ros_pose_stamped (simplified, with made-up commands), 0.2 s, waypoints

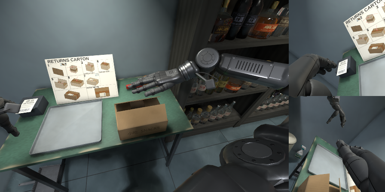R 349 -274 1062, 16 30 -94, 44 83 34, 27, tips 56 104 74, 26 139 102, 4 153 102, -18 142 101, -39 120 89. L 538 195 1047, 31 0 -95, -95 0 -31, 96, tips 15 12 123, 21 -106 124, 4 -107 125, -12 -107 122, -27 -103 103. Base. Head -32 42. Camera 75 -46 1408, 61 -40 -69, -54 -84 1
right_pose: {position: {x: 0.3487, y: -0.2744, z: 1.0624}, orientation: {x: 0.237, y: 0.956, z: 0.167, w: 0.043}}
right_gripper: {position: 0.0274}
right_thumb: {thumb_x: 0.0557, thumb_y: 0.1036, thumb_z: 0.0743}
right_index: {index_x: 0.0260, index_y: 0.1390, index_z: 0.1024}
right_middle: {middle_x: 0.0042, middle_y: 0.1529, middle_z: 0.1021}
right_ring: {ring_x: -0.0176, ring_y: 0.1421, ring_z: 0.1011}
right_little: {little_x: -0.0392, little_y: 0.1195, little_z: 0.0894}
left_pose: {position: {x: 0.5375, y: 0.1950, z: 1.0466}, orientation: {x: -0.698, y: 0.698, z: -0.111, w: 0.111}}
left_gripper: {position: 0.0960}
left_thumb: {thumb_x: 0.0154, thumb_y: 0.0122, thumb_z: 0.1230}
left_index: {index_x: 0.0211, index_y: -0.1056, index_z: 0.1242}
left_middle: {middle_x: 0.0042, middle_y: -0.1066, middle_z: 0.1253}
left_ring: {ring_x: -0.0125, ring_y: -0.1070, ring_z: 0.1218}
left_little: {little_x: -0.0274, little_y: -0.1035, little_z: 0.1027}
base: {forward: 0.0000, left: 0.0000, turn_left: 0.000}
head: {pan: -0.566, tilt: 0.735}

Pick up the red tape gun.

right_pose: {position: {x: 0.3471, y: -0.2718, z: 1.0639}, orientation: {x: 0.236, y: 0.957, z: 0.165, w: 0.044}}
right_gripper: {position: 0.0276}
right_thumb: {thumb_x: 0.0558, thumb_y: 0.1036, thumb_z: 0.0742}
right_index: {index_x: 0.0271, index_y: 0.1431, index_z: 0.0972}
right_middle: {middle_x: 0.0042, middle_y: 0.1531, middle_z: 0.1020}
right_ring: {ring_x: -0.0181, ring_y: 0.1448, ring_z: 0.0974}
right_little: {little_x: -0.0390, little_y: 0.1206, little_z: 0.0876}
left_pose: {position: {x: 0.5363, y: 0.1972, z: 1.0475}, orientation: {x: -0.698, y: 0.698, z: -0.112, w: 0.114}}
left_thumb: {thumb_x: 0.0155, thumb_y: 0.0121, thumb_z: 0.1233}
left_index: {index_x: 0.0212, index_y: -0.1056, index_z: 0.1243}
left_middle: {middle_x: 0.0042, middle_y: -0.1064, middle_z: 0.1253}
left_ring: {ring_x: -0.0124, ring_y: -0.1068, ring_z: 0.1219}
left_little: {little_x: -0.0285, little_y: -0.1041, little_z: 0.1018}
base: {forward: 0.0131, left: -0.0183, turn_left: -0.073}
